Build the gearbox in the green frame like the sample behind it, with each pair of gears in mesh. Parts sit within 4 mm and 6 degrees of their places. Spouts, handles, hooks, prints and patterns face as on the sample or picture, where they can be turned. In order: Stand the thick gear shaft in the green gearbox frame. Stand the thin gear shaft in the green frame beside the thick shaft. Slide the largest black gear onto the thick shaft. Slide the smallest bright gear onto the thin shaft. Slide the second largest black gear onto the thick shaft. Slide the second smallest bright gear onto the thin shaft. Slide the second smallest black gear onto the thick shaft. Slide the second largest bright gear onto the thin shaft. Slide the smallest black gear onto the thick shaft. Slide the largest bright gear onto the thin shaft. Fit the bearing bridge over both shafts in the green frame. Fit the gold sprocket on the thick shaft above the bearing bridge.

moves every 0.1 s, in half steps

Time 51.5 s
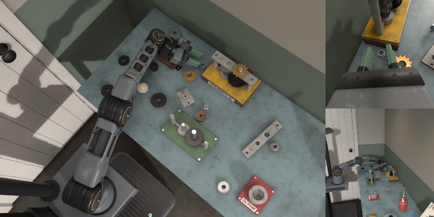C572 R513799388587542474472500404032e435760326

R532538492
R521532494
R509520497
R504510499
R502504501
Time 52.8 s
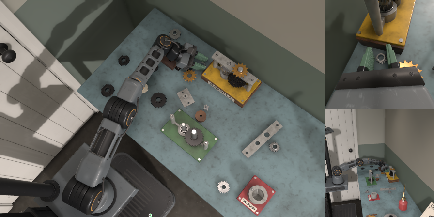C572 R518806387587543475472501404030e438765326

hold
R498504499
hold
R498502499
R498490499
R498472499496498499500
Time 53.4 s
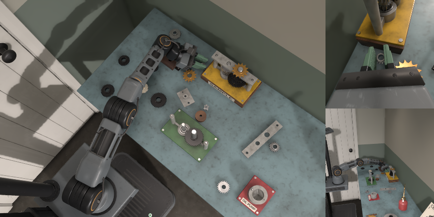C572 R518806387587543475472500404021e438764326

R496450492495492503500
R491440482494484506500
R487438477490476509500
R482444477489468513500
R480452478489466513500
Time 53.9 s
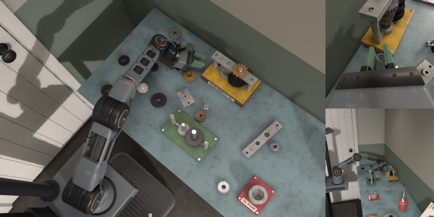C572 R515793383588546484486493401021e435742318

R478456478492464512500
R476462477494464511500
R474466477496464511500
R471470473497464509500
R469474473497464509500
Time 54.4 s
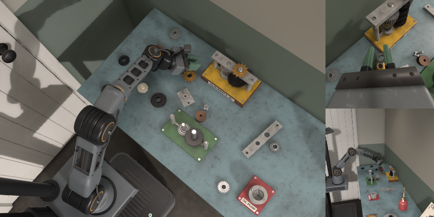C572 R508782377582555513523488404021e429721302

R466478470497462508500
R465480465497462508500
R463484458500464506500
R462488456500464506500
R462492451502462507500
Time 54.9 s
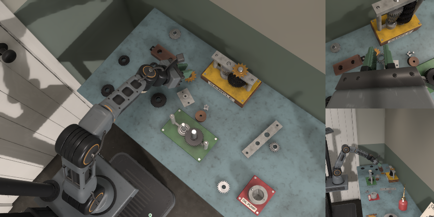C572 R498777367570560539555489417021e422709284

R460494444503462505500
R458496435505462504500
R458498429507462504500
R463496416510466501500
R471494406513470498500
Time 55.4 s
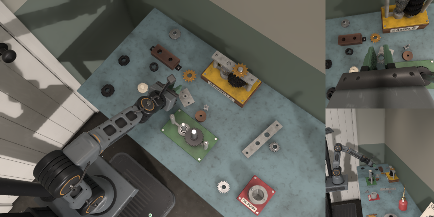C572 R487776349550559563580496440021e412702265

R484490396516476495500
R498490392517484493500
R512492394515496492500
R523496400513504494500
R526498416510508495500
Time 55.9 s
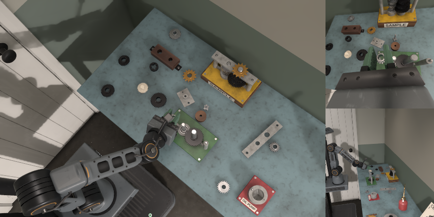C572 R486773322545546576586499449021e401702255

R525502437507508498500
R520502460504506499500
R511502479
R505500491500502500500
hold
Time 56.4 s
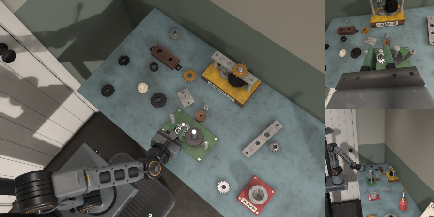C572 R490774312549542576584500446021e400702255

hold
hold
hold
R508502513500504500500
R516504529501508498500
R521512539503510499500
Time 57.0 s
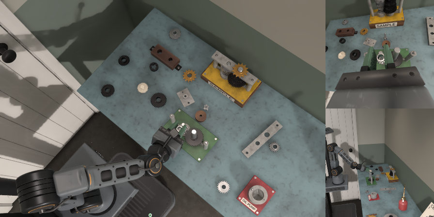C572 R491774314551542575583500444021e402701255

R519518538502510501500
R513524525
R506526508
R500528500
R500532500
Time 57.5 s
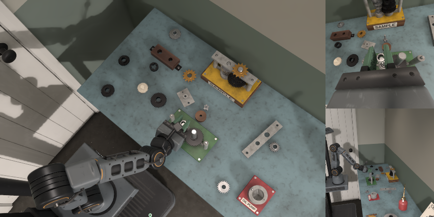C572 R494780320555541573580500440021e410702259

R500548500
R500564500
R500566500
R500558500
R498544499
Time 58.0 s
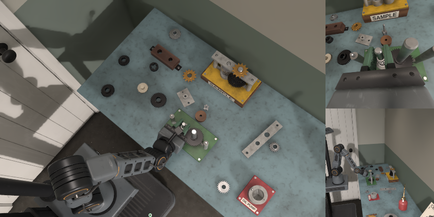C572 R494793320555541573580500440021e423704264

R500532500
R499520502
R500514500
hold
hold
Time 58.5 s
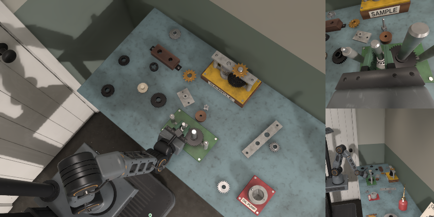C572 R494798320555540573580501439021e427705266

R499508502497500501510
R499504502
hold
hold
hold
R500496500
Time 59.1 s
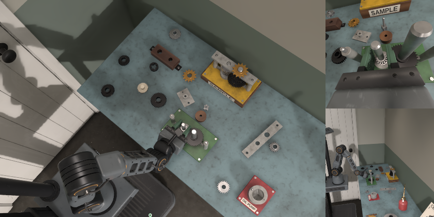C572 R494799320555541573580500439031e427706266

R497484495
R495468490
R489442484
R482424484500498500500
R473422497497492501500
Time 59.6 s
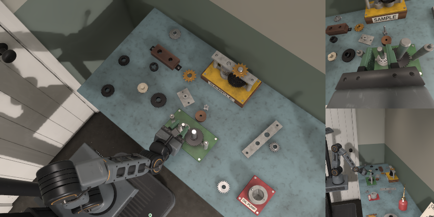C572 R491786317554541573580500441031e415702260

R464432519495486503500
R451456551492476506500
R442480573489468507518
R438508583487464506500
R438530583488464504500
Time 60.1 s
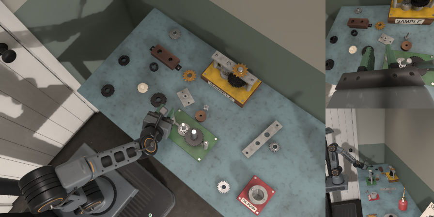C572 R477780333532551580593500463034e405701256

R443554576488466504500
R450570566491470503500
R463568549493478502500
R474556533495486503500
R485536518497492501500
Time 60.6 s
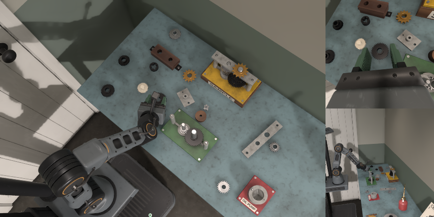C572 R467794346516557581598500481049e416703267

R493522508497496501500
R497510503
R497504501500498500500
R500500500
hold
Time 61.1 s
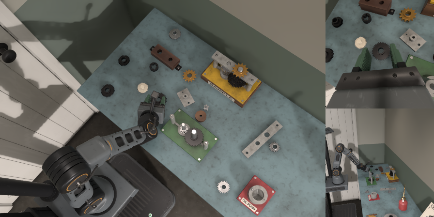C572 R466797347513557581599500484049e418704269

hold
hold
R500508506
R501516515
R502530526500498500500
R504536531
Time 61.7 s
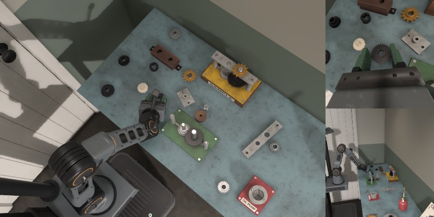C572 R467801351513557581599500484049e422705273

R504538527500498500500
R501530517500498500486
R499520508
R501512504
hold
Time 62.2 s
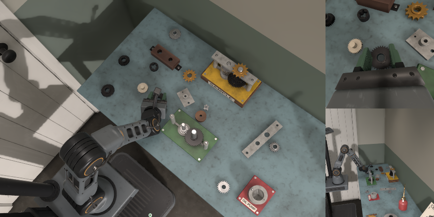C572 R467807354512557581599500485040e427708279

hold
hold
R501500498500500500465
hold
R500500500
